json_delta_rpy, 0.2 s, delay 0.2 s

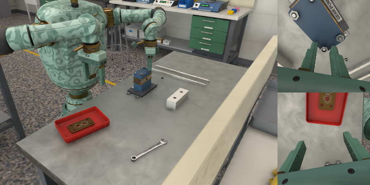R 450 -244 211, 0 0 -100, -100 -4 0, 74. L 468 134 128, 0 0 -100, -63 78 0, 25. Base. Camera 1073 -790 629, -51 69 -51, 81 59 0

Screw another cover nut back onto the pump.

{"left": {"position": {"x": -0.1, "y": 0.0, "z": 0.4}, "rotation": {"roll": 0.0, "pitch": -0.1, "yaw": 25.3}}}
